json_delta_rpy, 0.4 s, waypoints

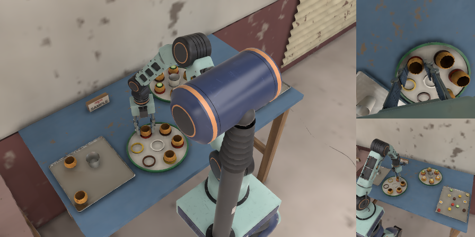R 523 2 43, 0 0 -100, -47 -88 0, 48. Base. Camera -346 497 1217, 52 -41 -75, -63 -78 -1

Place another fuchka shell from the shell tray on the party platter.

{"arm": {"position": {"x": -0.1, "y": 0.1, "z": 0.8}, "grip": 0.47}, "base": {"forward": 0.0, "left": -0.1, "turn_left": 0.0}}
